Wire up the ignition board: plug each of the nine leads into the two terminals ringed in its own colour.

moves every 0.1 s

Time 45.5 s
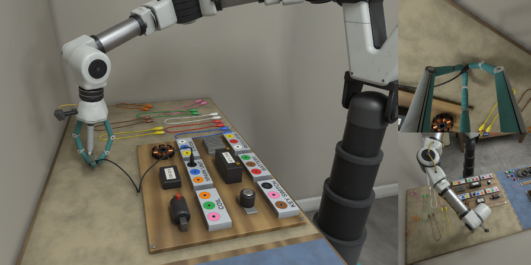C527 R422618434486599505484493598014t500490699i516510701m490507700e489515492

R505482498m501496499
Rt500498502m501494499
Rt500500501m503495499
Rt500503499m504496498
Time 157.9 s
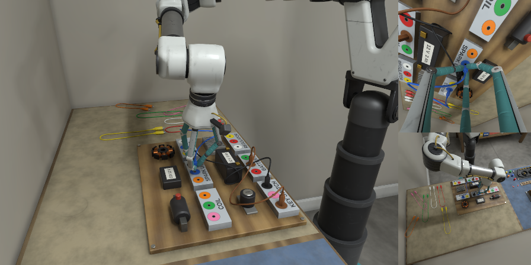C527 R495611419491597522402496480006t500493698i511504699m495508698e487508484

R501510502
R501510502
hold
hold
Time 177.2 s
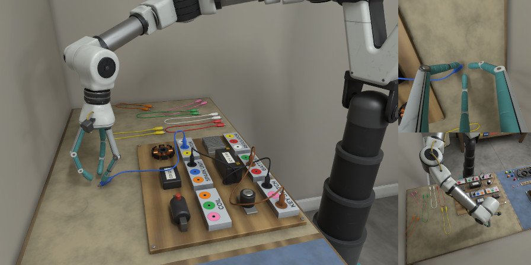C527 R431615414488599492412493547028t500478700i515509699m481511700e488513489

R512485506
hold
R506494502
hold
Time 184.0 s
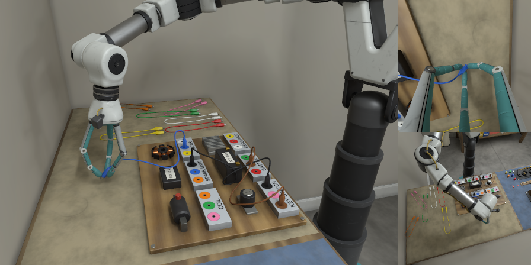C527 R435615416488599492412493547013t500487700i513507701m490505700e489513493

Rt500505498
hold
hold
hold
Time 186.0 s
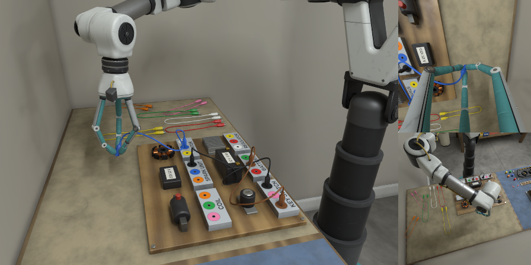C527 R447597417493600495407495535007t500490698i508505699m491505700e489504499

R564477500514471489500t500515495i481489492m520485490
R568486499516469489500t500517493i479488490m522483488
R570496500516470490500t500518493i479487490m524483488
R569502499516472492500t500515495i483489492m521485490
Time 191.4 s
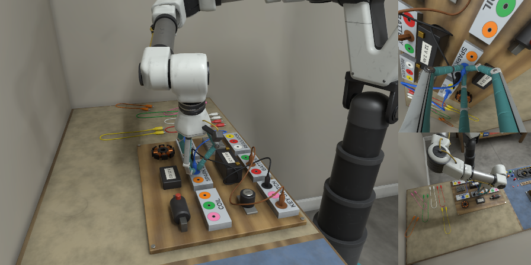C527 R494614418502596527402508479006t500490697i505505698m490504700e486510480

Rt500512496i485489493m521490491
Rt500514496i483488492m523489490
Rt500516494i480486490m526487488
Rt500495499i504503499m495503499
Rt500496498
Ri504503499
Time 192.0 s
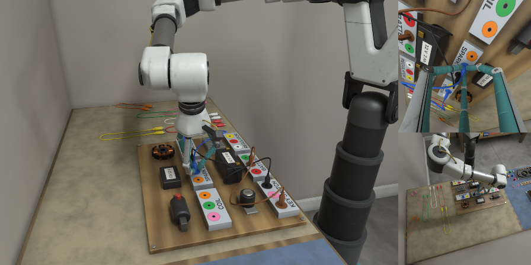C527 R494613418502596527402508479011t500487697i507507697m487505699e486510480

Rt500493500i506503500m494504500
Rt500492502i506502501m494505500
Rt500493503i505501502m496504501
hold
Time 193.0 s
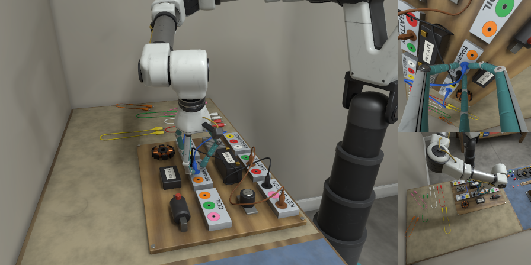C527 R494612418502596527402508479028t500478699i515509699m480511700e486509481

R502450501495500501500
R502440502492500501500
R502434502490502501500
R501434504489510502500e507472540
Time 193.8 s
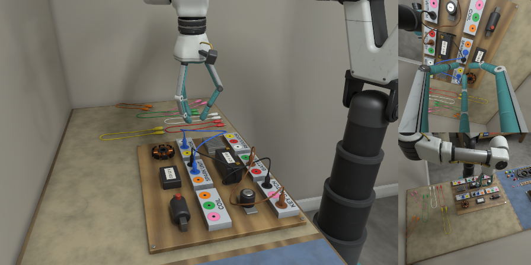C527 R493575420500600507400499506028t500478699i515509699m480511700e490494503

R492470524493538505500
R490478528494538505500
R489484529495538505500
R489490529496538505500
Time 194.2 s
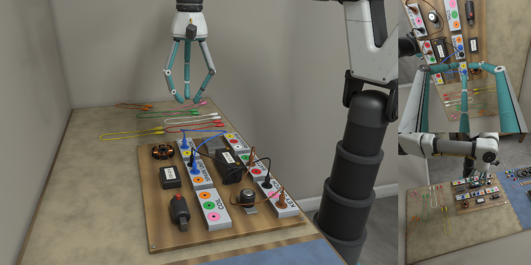C527 R490566428496600499412496548028t500478699i515509699m480511700e496492517

R489494529497539505500e518500531
R490497528498539506500e517500528
R489498528499540506500e516499526
R490499527499540505500
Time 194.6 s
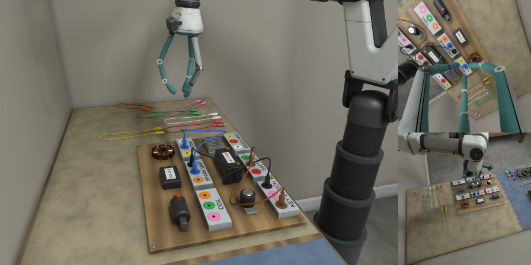C527 R485565438489599500442494581028t500478699i515509699m480511700e501492526

R489498526500540504500
R489499526500540503500
R489499526501541502500
R489499526501541502500
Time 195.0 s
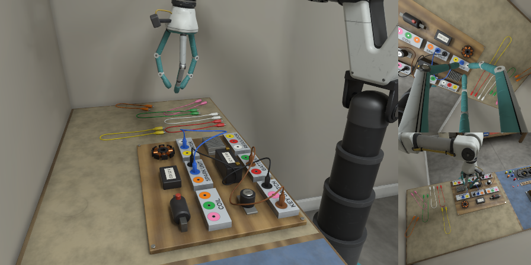C527 R481565447487599505484493598028t500478699i515509699m480511700e505493531

R489499526501541501500
R488498526500541501500
R488498525500541500500
R488499526500541500500
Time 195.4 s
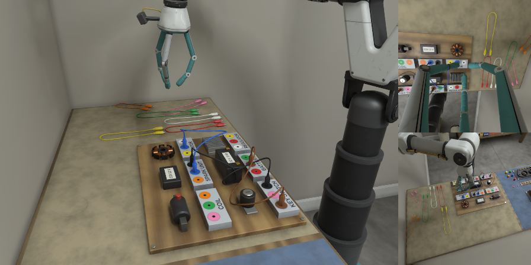C527 R477565456490599511530493595028t500478699i515509699m480511700e507494534

R488500526500541500500
R488502526500541500500
R488504526501541500500e509501510
R488507525501541501500
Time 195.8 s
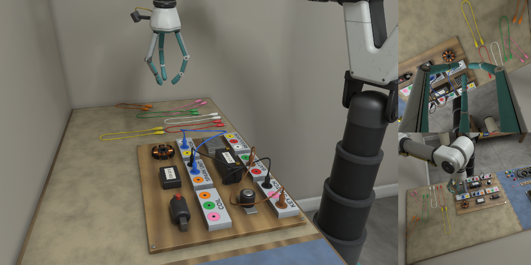C527 R473566465496599514570493571028t500478699i515509699m480511700e510495537

R488510524501541501500
R489514524500541501500
R490517524500541500500
R490519523500541500500
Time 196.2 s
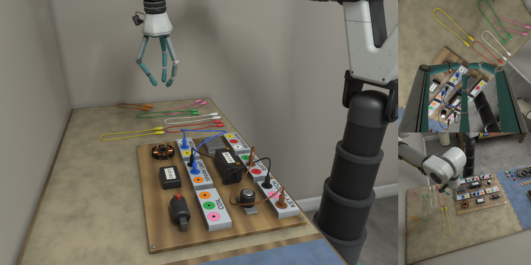C527 R469571473503599514595493532028t500478699i515509699m480511700e512496540

R491522521500541500500
R492526518500541501500
R493530516500541501500
R494533515500541501500
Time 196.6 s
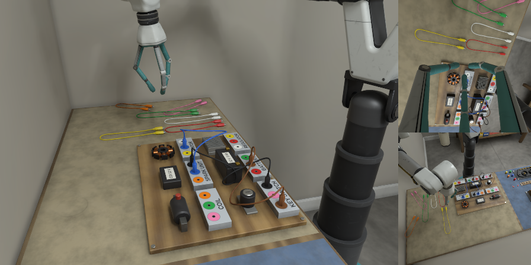C527 R466579480509599511599493486028t500478699i515509699m480511700e514498541

R494535515500541500500
R494539515500541500500
R494542515500540500500
R494544516500536501500
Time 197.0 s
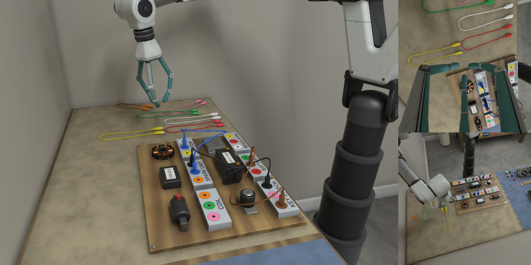C527 R464592484513599506582492443028t500478699i515509699m480511700e515501542

R494544516500529501500
R495540514500519501500
R495535512e495504496
R497527509
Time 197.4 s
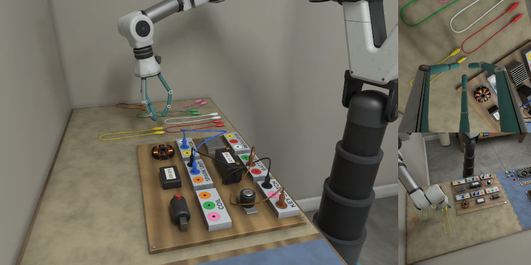C527 R462606489514599503564493423028t500478699i515509699m480511700e515503542

R498519506
R500511504
hold
hold
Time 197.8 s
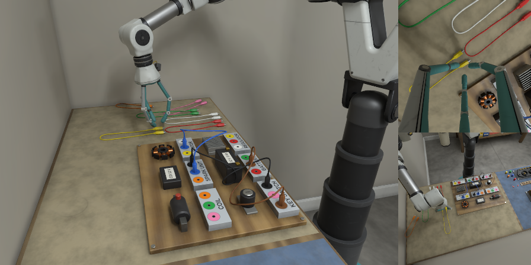C527 R461612491514599502563493423028t500478699i515509699m480511700e514503541

hold
hold
R501508500500494500500
R501517500500489499500
R501522500500489499500
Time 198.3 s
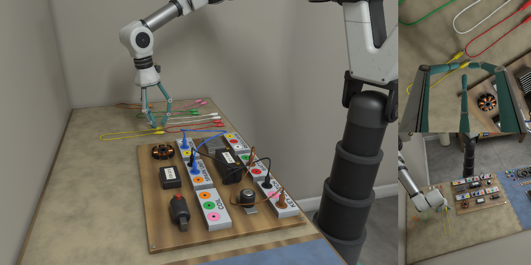C527 R461614491514599503567493426028t500478699i515509699m480511700e513504540

R500520500500493500500
R501514500
R502508500
R503504500
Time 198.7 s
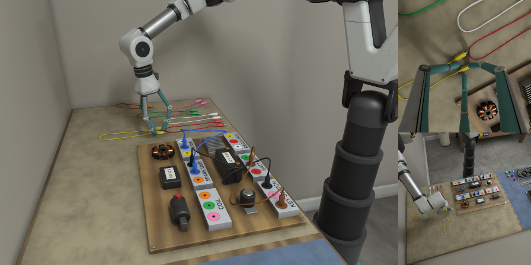C527 R461620491514599504571492430028t500478699i515509699m480511700e511505539

R504503500i500500501
R505504501
R505504501
hold
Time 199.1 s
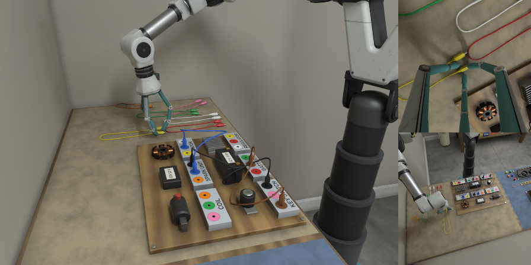C527 R461620491514599504572492431026t500478699i513507698m480511700e511506539

R503504501i502502502
hold
hold
Ri502502502
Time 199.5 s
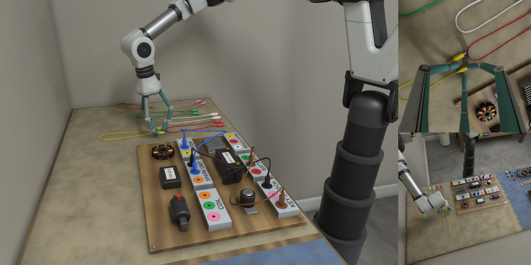C527 R462620491514599504572492431026t500478699i512506697m480511700e511506539

R503504501
R504504501
hold
R504503501
Ri502501502
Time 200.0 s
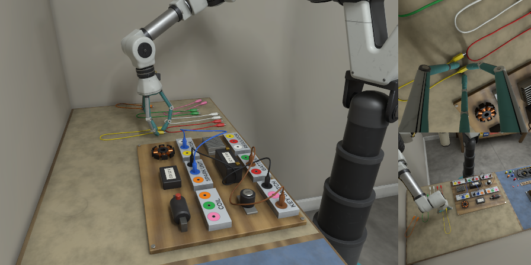C527 R462620491514599504571492430025t500478699i512506696m480511700e512506539

hold
hold
Ri499500500
Rt500503501m504498500
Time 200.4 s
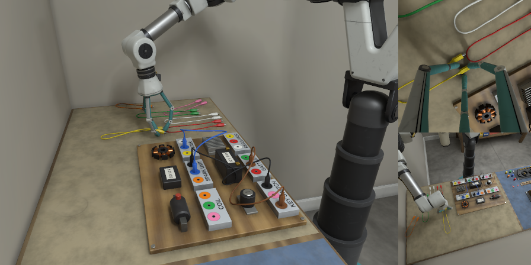C527 R463621492514599504571492430027t500478699i515507698m480511700e512506539

Rm504498501
hold
Rt500504500m504498500
R501500499t500505500m506497499
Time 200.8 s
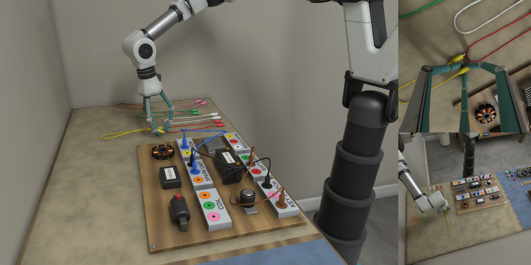C527 R463621492514599504571492430023t500481700i515507697m484509701e512506539

Rt500505500m506497499
Rt500505499m505497499
hold
Rm503498499
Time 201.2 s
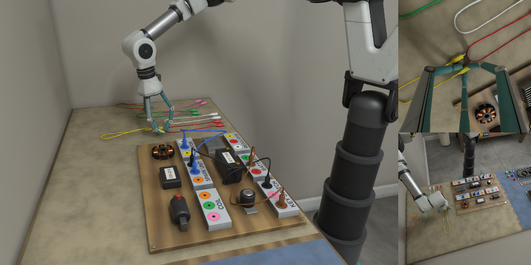C527 R463621492514599504571492430015t500487700i515507697m489506700e512506539

Rt500503500m504498499
Rt500504500m505497499
Ri499500500
Rm505496498
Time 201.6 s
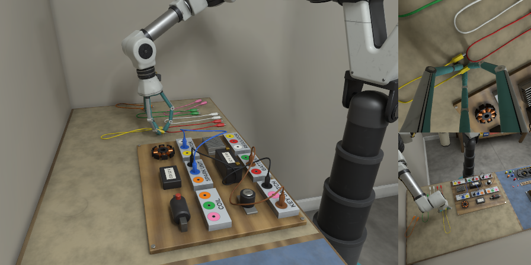C527 R462621492514599504571493430014t500489700i515507697m490506700e512506539

Rt500504499
hold
R502497500
R502491500
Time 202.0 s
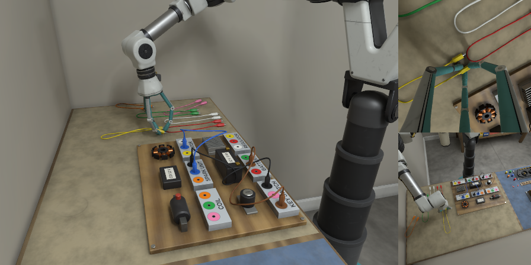C527 R462621492514599504572493430013t500489700i516507697m490506700e512506539

R501484499
R499479498t500500499m500499500
R498479498t500499499m500499499
Rt500498499m500498499
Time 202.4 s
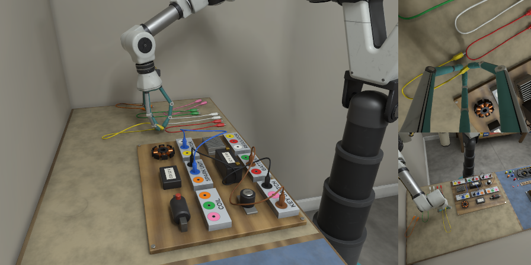C527 R462616491514599504572493431014t500489700i515507698m490506700e513504541

hold
Rm502497499
Rt500503500m503498499
R501498499m504499500
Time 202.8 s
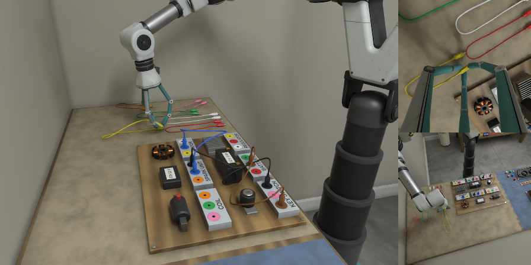C527 R462615491514599504572493430014t500487699i515507698m490504699e513504541

Rt500503501i496500501m505500500
Rt500503501i496501501m505500500
Ri495502501
Rt500503499i495501501m503499498
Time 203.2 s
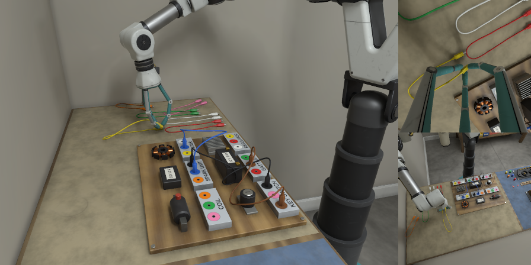C527 R461615491514599504571493430012t500489701i513508699m491507701e513504541

Rt500500499m501498499
Rt500497499i497498501m499497499
hold
Rt500501499i498496499m501499499
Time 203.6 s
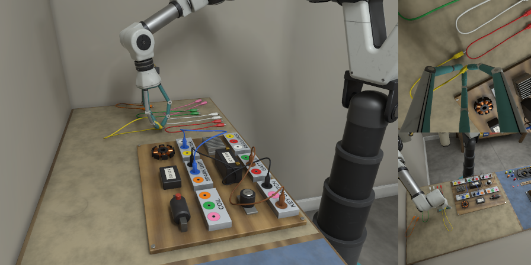C527 R461615491514599504571493430012t500487700i510508701m489505700e513504541

Rt500503499i498495498m503501499
Rt500504499i499494498m504502498
Rt500504499m505502498
Rt500505500i497496499m504500499
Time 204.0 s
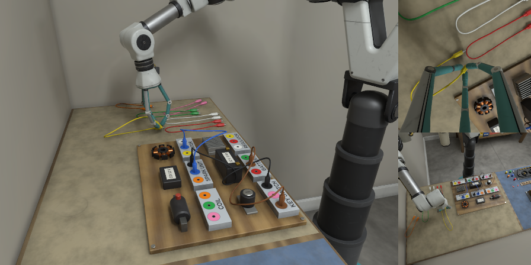C527 R461615491514599504571493430010t500489699i512504700m492507699e513504541

Rt500504500i495498498m503498500
hold
hold
R500493499t500505499i495500499m503496499
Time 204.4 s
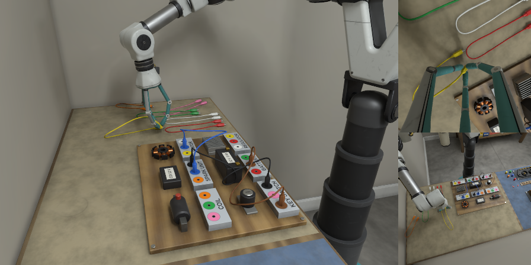C527 R461615491514599504571493430009t500490700i511504699m492508700e513504541

R498488499t500510496i489496496m509492495
R495483498t500515494i483492493m516489492
R494483498i483489492m518489491
R496487498m518489492
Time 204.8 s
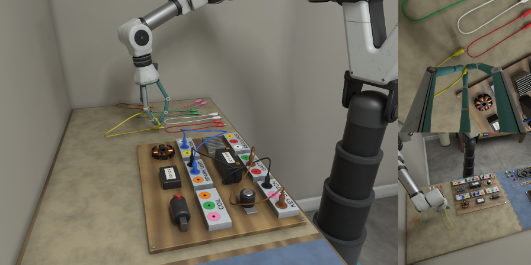C527 R460611491514599504571493430007t500492699i510505699m492507699e513504541

hold
Ri482490493m516488493
hold
hold
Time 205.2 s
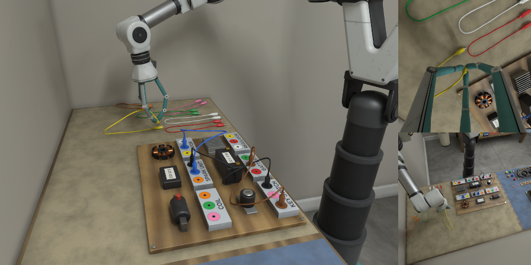C527 R459609491514599504571493430007t500492699i510504699m493508699e513503541

hold
R501496499
R500488499
R499476499
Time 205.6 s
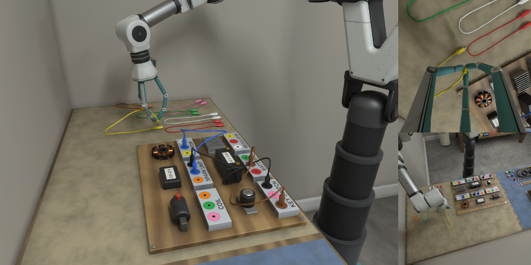C527 R459607491514599504572493430007t500492699i510504699m493508699e513503541

R497461499
R495448498
R494438498500500501500
R493432498500500502500
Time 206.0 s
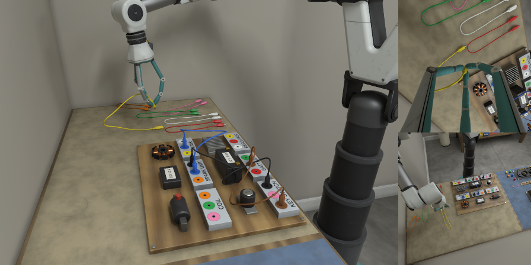C527 R456591490513599504572493430007t500492699i510504699m493508699e515501542

R493429498499500502500
R493428498499500503500
R493427498499500503500
R493427498499500503500i481491492e500487498
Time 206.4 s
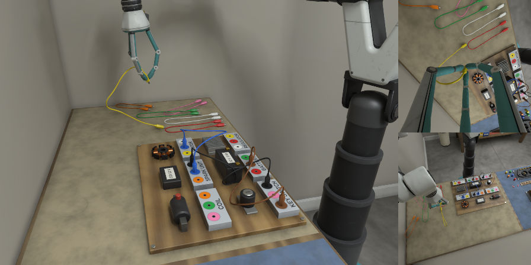C527 R453568490510599502572495430007t500492699i510504699m493508699e516498544

R494427498499501503500
R494427498499501504500
R496428498499501504500
R499427498499500505500
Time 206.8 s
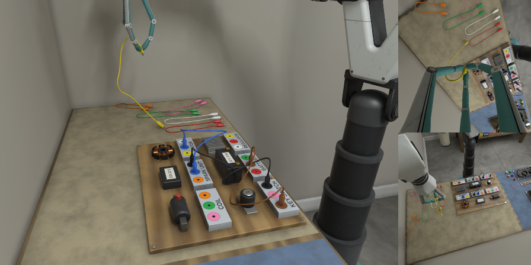C527 R451544489506600501571497430007t500492699i510504699m493508699e515493543

R505428499498500505500
R512431500498500505500
R524446501498501505500e509489506
R529464500499501505500e514493512
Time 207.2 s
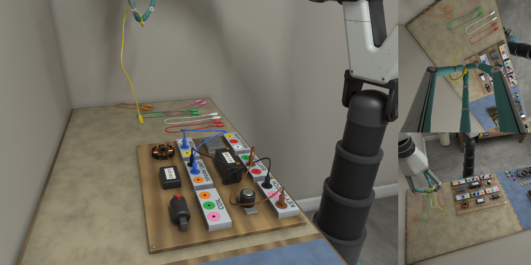C527 R454524489499600498571499430007t500492699i510504699m493508699e515489542

R507483495499501505500e507492505
R476497490498501504500e494489492
R450510486498501504500
R440521485498501505500
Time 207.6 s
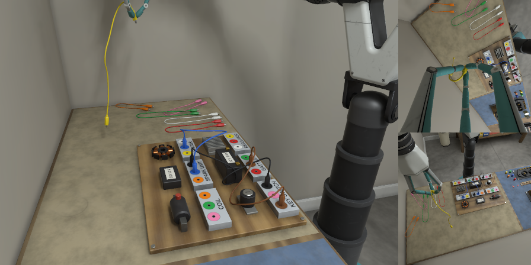C527 R446523486495600496570501429007t500492699i510504699m493508699e514486541

R448534487499501506500i480490491m517487492
R464545486498500506500t500515495i477489490m519486491
R491548480498500506500t500517493i475488488m522485489
R518545471498500506500i474487488m523484489
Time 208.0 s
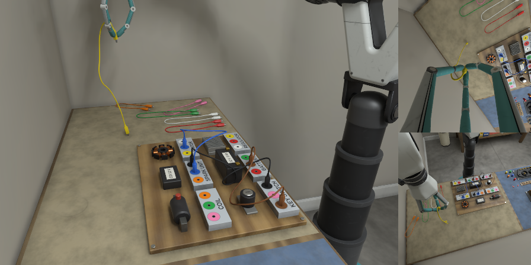C527 R435538480489599495570504429006t500492699i510504699m493508699e511487537

R541535465498501506500
R554527463498501505500t500511496i481491492m516488493
R558524463498501505500t500513495i480491491m516487492
R558526464498501504500t500515495i477490490m519486491
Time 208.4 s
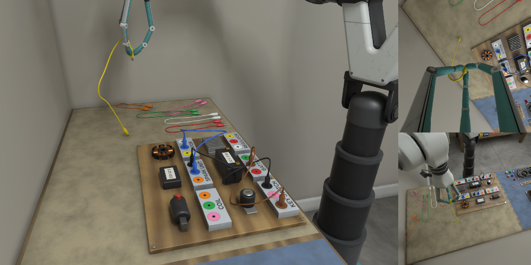C527 R450548468483598494569508428006t500492699i510504699m493508699e515492542

R555533466498500504500t500513495i480491491m517487492
R552539469498500503500t500515495i477490490m519486491
R546547472498500503500t500512496i481492492m516488493
R541553475
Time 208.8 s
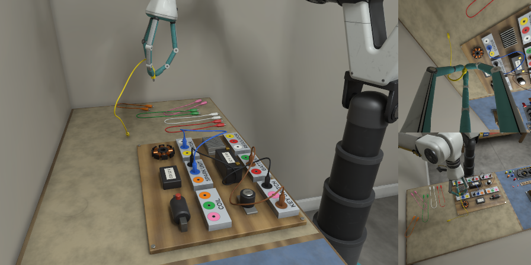C527 R466561458478597492568509427006t500492699i510504699m493508699e517495545

R535558478499500502500e500507500
R531561481499500502500m516488492e497506497
R529561481t500513495i480491491m517487491e494504492
R529560482499500501500t500515494i478490490m520486490
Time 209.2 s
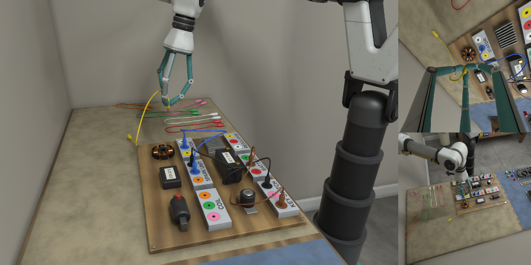C527 R474579452476597492567510427006t500492699i510504699m493508699e515496543

R529554481t500517493i475488488m522485489
R528547482t500518493i474488488m523484488
R526538484
R523531486t500511496i481492492m515488492
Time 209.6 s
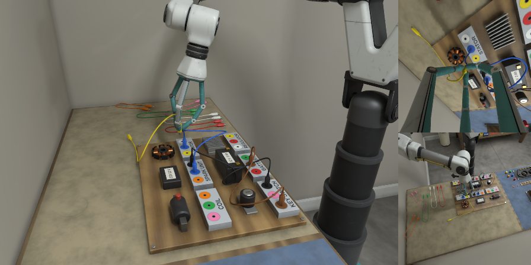C527 R484597446476597491567510427006t500492699i510503699m494508699e509498537

R519523488t500513495i482492493m514488493
R515516491
R510509494
R506504497
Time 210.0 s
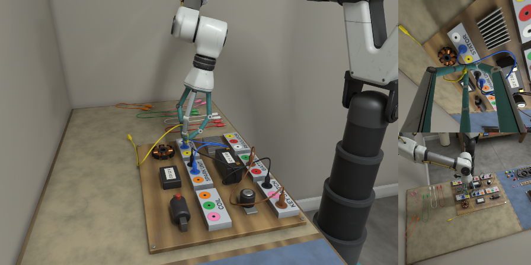C527 R488603443476597491567510427006t500492699i510504699m493508699e506500532

hold
hold
hold
R502505502499501498500
R503512505499501497500
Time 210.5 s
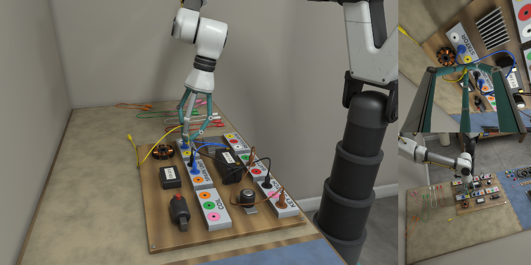C527 R488603443476597491567509427006t500492699i510504699m493508699e505500532

R503515505e504503506
R502514504e502502503
R502511501e500500501
R502509500
